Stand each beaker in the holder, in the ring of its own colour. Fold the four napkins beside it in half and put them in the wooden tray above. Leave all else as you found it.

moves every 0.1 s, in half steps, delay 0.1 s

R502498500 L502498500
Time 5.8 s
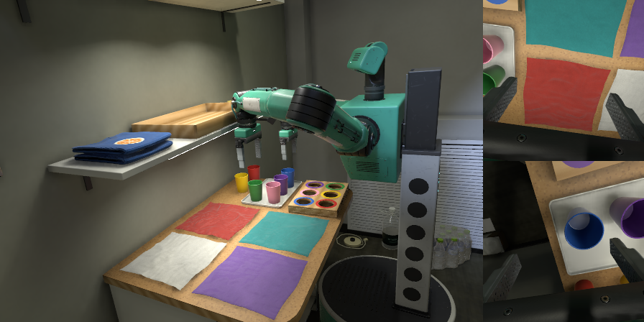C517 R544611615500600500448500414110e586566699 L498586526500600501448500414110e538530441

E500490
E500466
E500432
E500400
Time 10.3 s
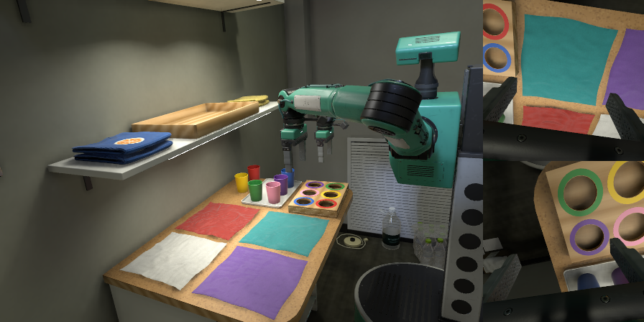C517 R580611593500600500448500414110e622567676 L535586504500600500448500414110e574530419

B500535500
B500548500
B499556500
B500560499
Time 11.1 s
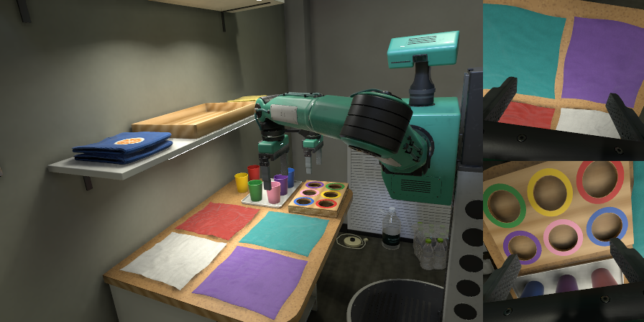C517 R559611558500600500448500414110e601566640 L514586469500600501448501414110e552530383

B500518500
hold
hold
hold
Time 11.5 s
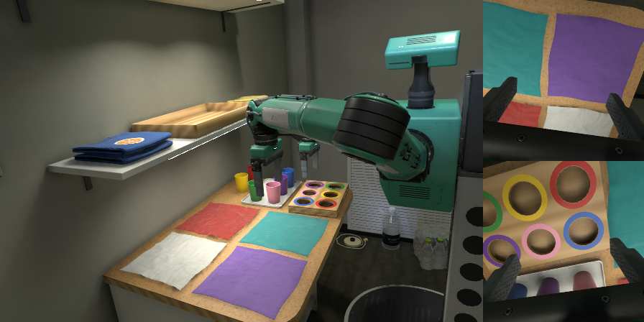C517 R556611553500600500448500414110e599566637 L511586464500600501448500414110e550529379

hold
hold
hold
hold
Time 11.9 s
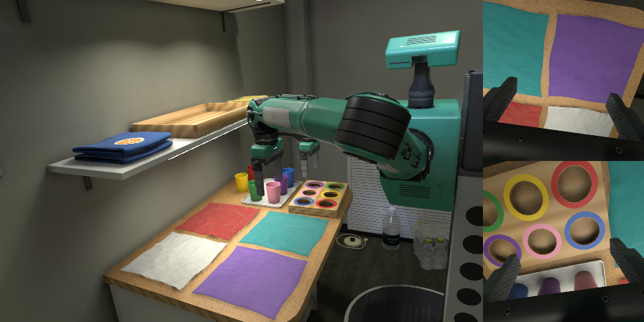C517 R556611553500600500448500414110e598566636 L510586463500600501448501414110e550530379

hold
hold
hold
E498500
E486503
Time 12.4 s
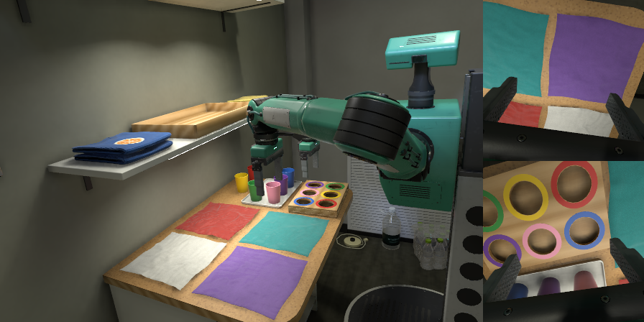C517 R556611553500600500448500414110e598566636 L511586464500600501448500414110e550530379

E462508
E431514
E400520
E373525
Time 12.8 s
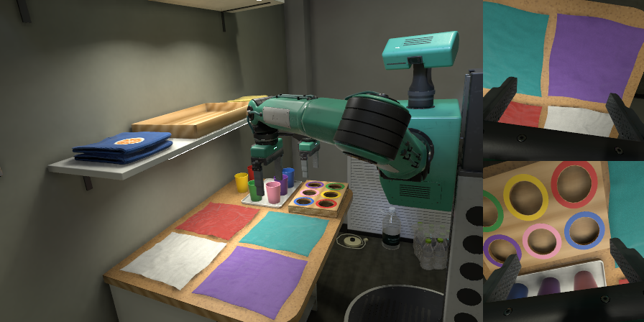C517 R556611553500600500448500414110e598566636 L511586464500600501448500414110e550530379

E353529
E341531
E339532
E346530
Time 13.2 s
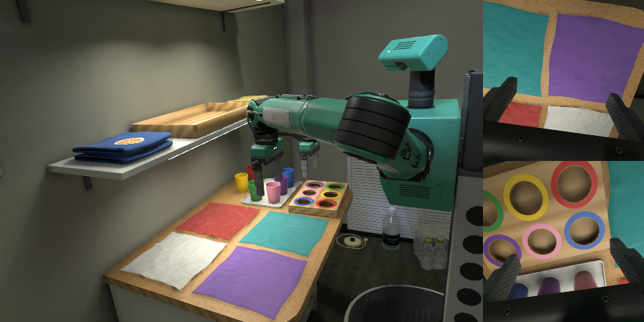C517 R556611553500600500448500414110e598566636 L511586464500600501448500414110e550530379

E361527
E386523
E416517
E450510
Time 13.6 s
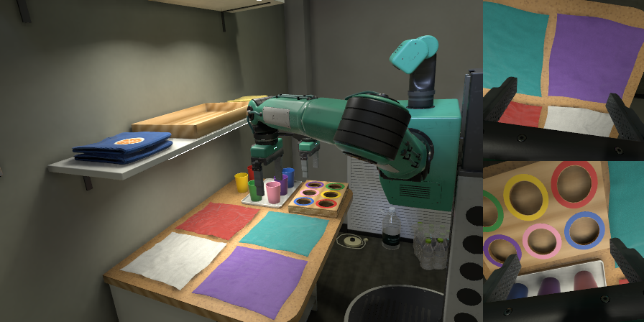C517 R556611553500600500448500414110e598566636 L511586464500600501448500414110e550530379

hold
hold
hold
hold
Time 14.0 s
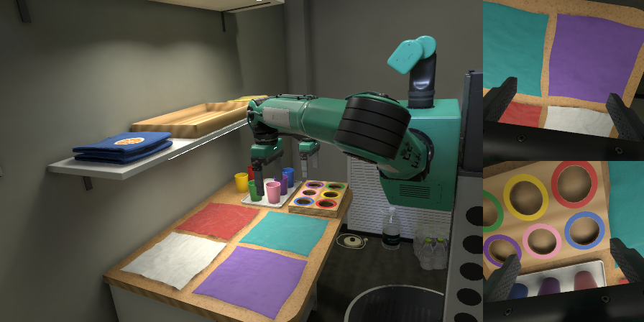C517 R556611553500600500448500414110e598566636 L511586464500600501448500414110e550530379

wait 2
R495500503501500502500
R486502508501500502492
R473506514502500503500
R459508517504500507488
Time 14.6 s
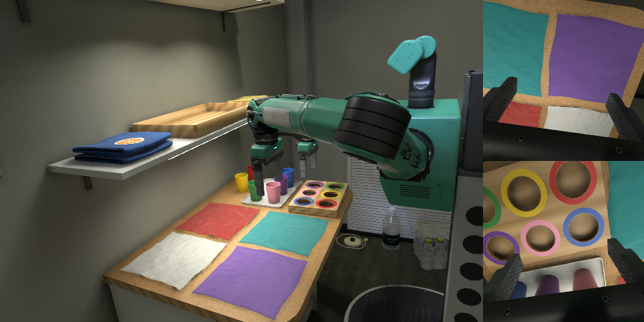C517 R553612555499600501448500414102e598567636 L511586464500600501448500414110e550530379

R442512523505500509500
R431514529506500510490
R426516533506500510500
R425516534507500512494
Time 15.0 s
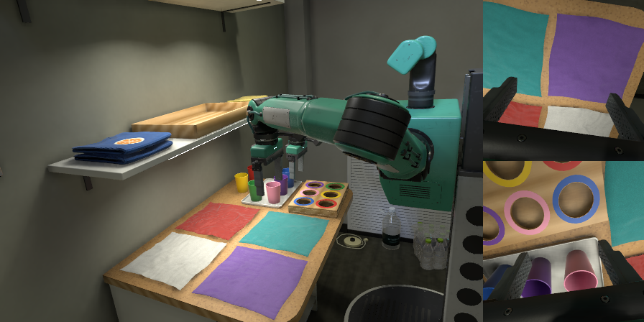C517 R538615560492600505448500414083e596568634 L511586464500600501448500414110e550530379

R426516533504500511500
R431516532503500510500
R441516530504500507500
R454516525
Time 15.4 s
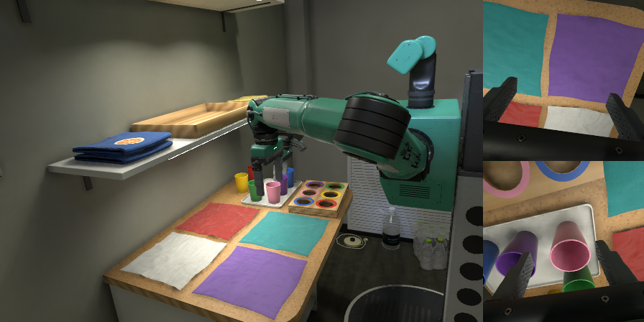C517 R523619567486599508448500414077e594569632 L511586464500600501448500414110e550530379

R471510517
R483504510501500502497
R493500504
hold
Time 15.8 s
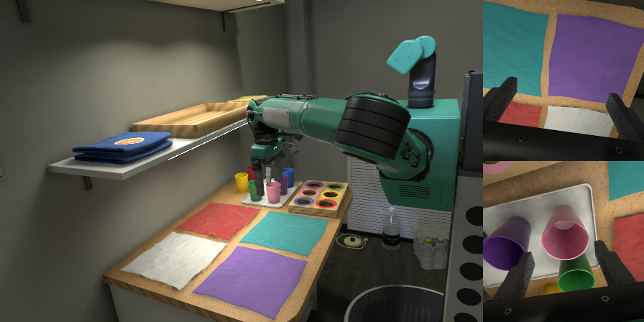C517 R518621570486599509448501414074e593570631 L511586464500600501448500414110e550530379

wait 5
R505496501
hold
hold
hold
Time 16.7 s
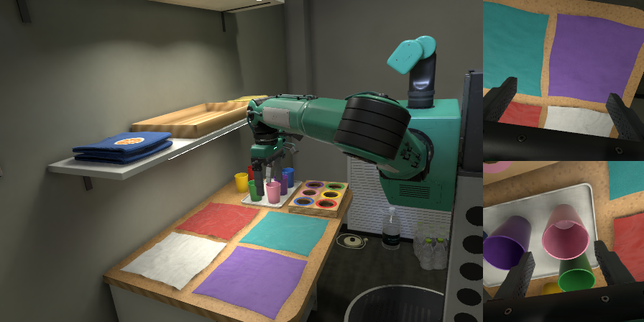C517 R519621570485599509448500414074e593570631 L511586464500600501448500414110e550530379

R503502501
R503506501
R502512499
R502518499
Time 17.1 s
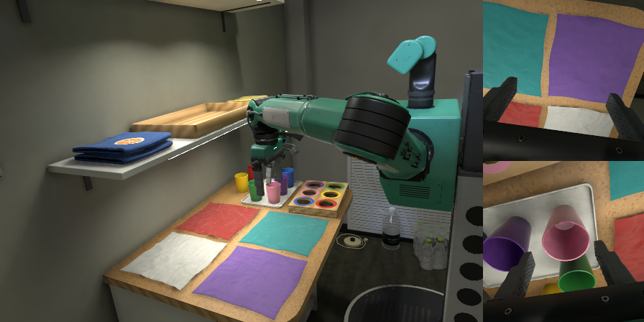C517 R519622570485598509448500414074e593571631 L511586464500600501448500414110e550530379

R502526499498500501500
R502532499
R500534500
R499530498
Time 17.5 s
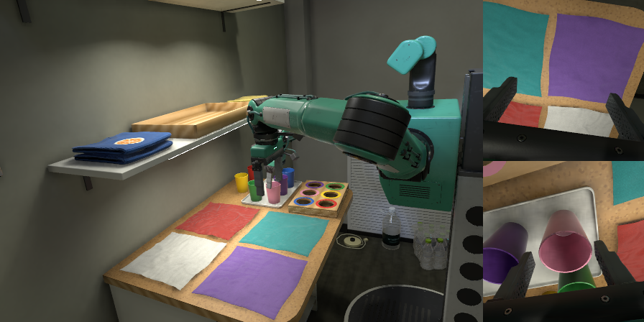C517 R518629569485599509448500414074e593574631 L511586464500600501448500414110e550530379

R502526499
R502522499
R503516501
R502508499
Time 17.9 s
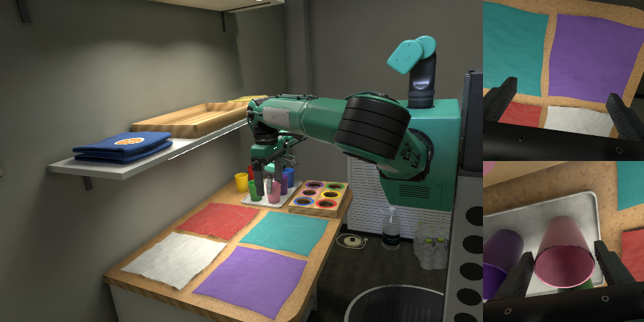C517 R518634569485599509448500414074e593577631 L511586464500600501448500414110e550530379

R503502501
hold
hold
hold
R502498499501498502497
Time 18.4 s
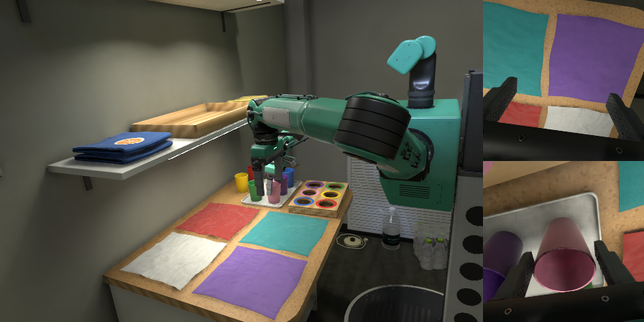C517 R518635569485599509448500414074e593577631 L511586464500600501448500414110e550530379

hold
R503498501500500500497
hold
R501498502498500501497
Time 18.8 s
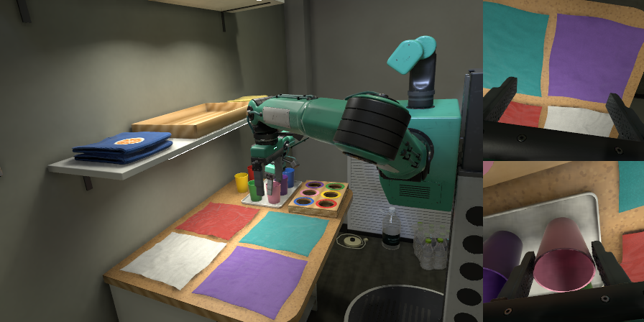C517 R518635569485598509449500414068e593577631 L511586464500600501448500414110e550530379

hold
R503498501500500500497
hold
R503498501500500500497
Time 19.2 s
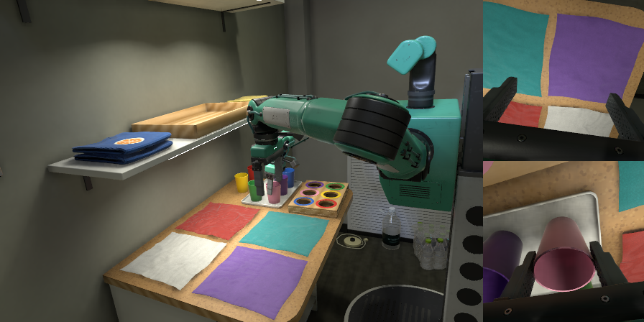C517 R518635569485598508449499414063e593577631 L511586464500600501448500414110e550530379

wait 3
R502494499
R503486498
R504474500
R507466500
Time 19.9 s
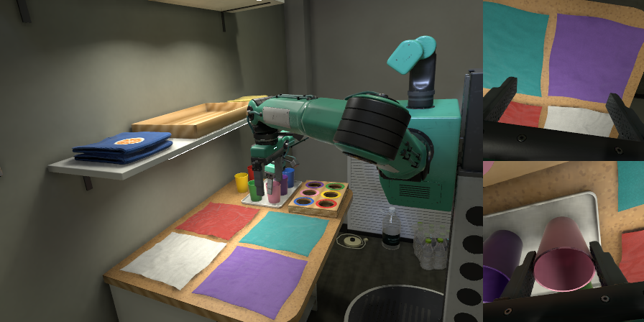C517 R518633569485598508449499414063e593576631 L511586464500600501448500414110e550530379

R514458496
R525454495502500499500
R540456492
R553462491
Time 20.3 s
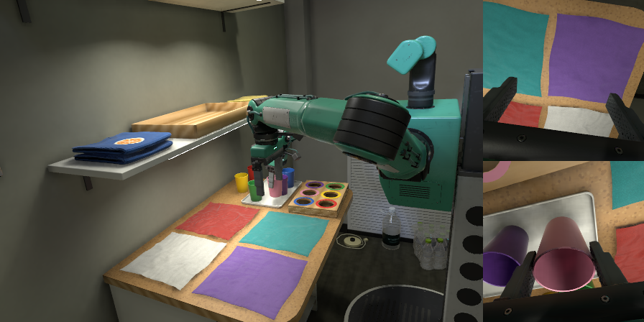C517 R522624568485598509449500414063e594571632 L511586464500600501448500414110e550530379

R570474493
R583482495
R591488499
R590494502
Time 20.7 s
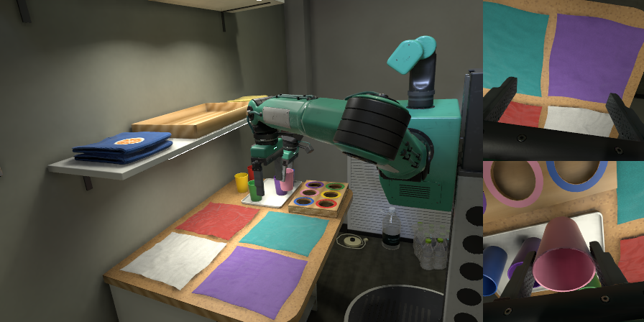C517 R537619566485598509449500414063e601569639 L511586464500600501448500414110e550530379

R582502505
R570508505
R552512506
R535512504
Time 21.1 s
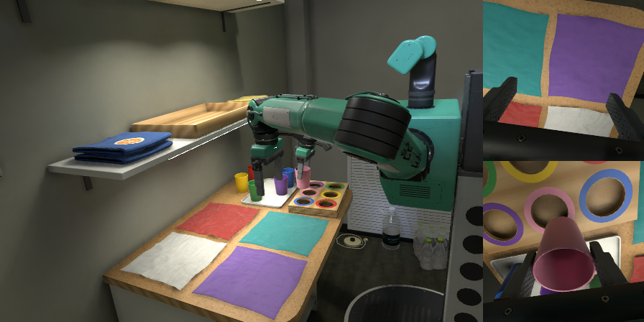C517 R553620567485598509449500414063e608570644 L511586464500600501448500414110e550530379

R520510502
R510508501
hold
hold
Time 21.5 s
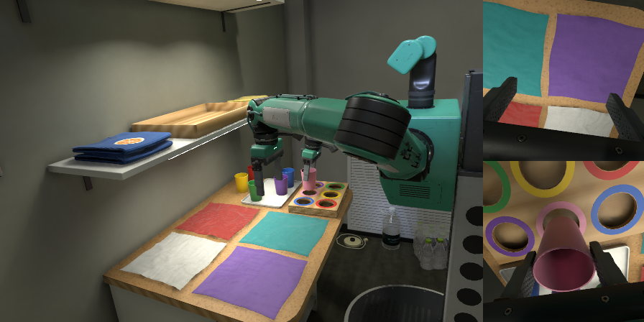C517 R556622568485598509449500414063e609571645 L511586464500600501448500414110e550530379

hold
R501500502
R501504502
R503508501
R503510501
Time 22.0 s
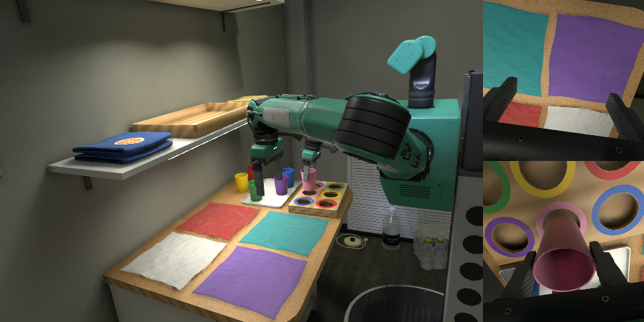C517 R556623568485598509449500414063e609572645 L511586464500600501448500414110e550530379

R503510501
R502510499
R502510499
R503510501
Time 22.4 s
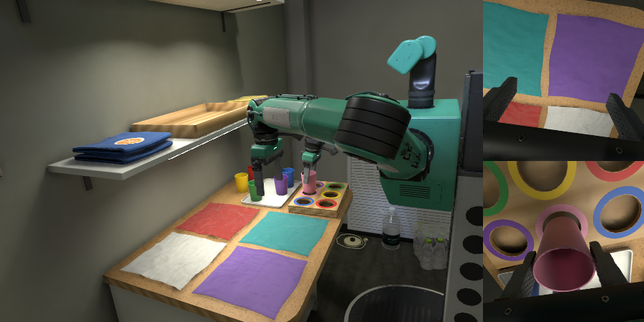C517 R556626568485599509449500414063e609573645 L511586464500600501448500414110e550530379

R503510501
R503510501
R503510501
R501510502500502500500
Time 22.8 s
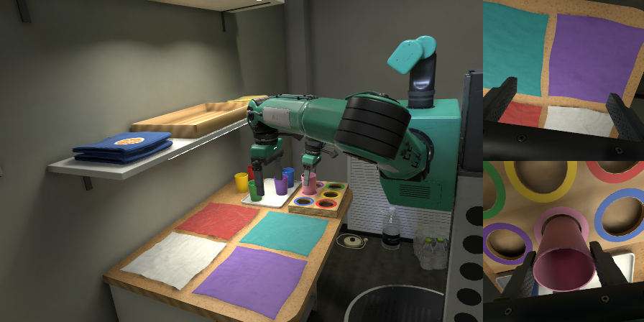C517 R556628568485598509449500414063e609575645 L511586464500600501448500414110e550530379

R501510502
R503510501
R503508501
R503510501
